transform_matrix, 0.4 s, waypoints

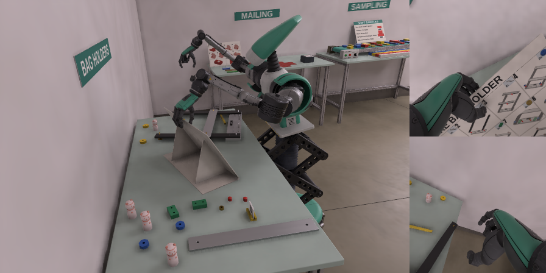R 477 -516 348, 0 0 -100, 96 -27 0, 45, tips 14 6 122, 15 88 123, 6 44 74, -10 40 66, -22 40 59. L 561 233 245, 0 0 -100, -97 -26 0, 35, tips 15 -22 125, 21 -72 125, 4 -72 125, -12 -72 122, -27 -75 109. Base. Camera 601 1398 717, -10 -90 -43, -99 14 -7
right matrix: 0.268 0.964 0.003 0.477 0.964 -0.268 0.002 -0.516 0.003 0.002 -1.000 0.348; gripper: 0.045; thumb: 0.014 0.006 0.122; index: 0.015 0.088 0.123; middle: 0.006 0.044 0.074; ring: -0.010 0.040 0.066; little: -0.022 0.040 0.059
left matrix: 0.260 -0.966 0.003 0.561 -0.966 -0.260 0.000 0.233 0.001 -0.003 -1.000 0.245; gripper: 0.035; thumb: 0.015 -0.022 0.125; index: 0.021 -0.072 0.125; middle: 0.004 -0.072 0.125; ring: -0.012 -0.072 0.122; little: -0.027 -0.075 0.109
base: 0.000 0.000 0.000

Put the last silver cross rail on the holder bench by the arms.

right thumb: 0.013 0.005 0.122; index: 0.015 0.087 0.123; little: -0.021 0.039 0.059
left gripper: 0.021; thumb: 0.015 -0.030 0.125; index: 0.021 -0.064 0.125; middle: 0.004 -0.066 0.125; ring: -0.012 -0.062 0.122; little: -0.027 -0.067 0.109
